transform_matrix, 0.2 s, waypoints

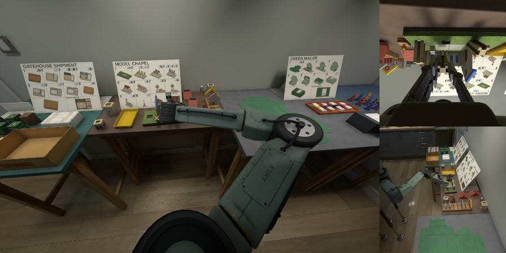R 812 46 938, 82 6 -56, -7 100 1, 21. Base. Head -5 43. Camera 239 -7 1346, 73 -7 -68, -9 -100 0
matrix: -0.561 -0.068 0.825 0.812 -0.031 0.998 0.061 0.046 -0.827 0.008 -0.562 0.938; gripper: 0.021
base: 0.000 0.000 0.000
head: -0.089 0.746

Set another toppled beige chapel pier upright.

matrix: -0.694 -0.067 0.717 0.819 -0.041 0.998 0.054 0.049 -0.719 0.008 -0.695 0.946; gripper: 0.000
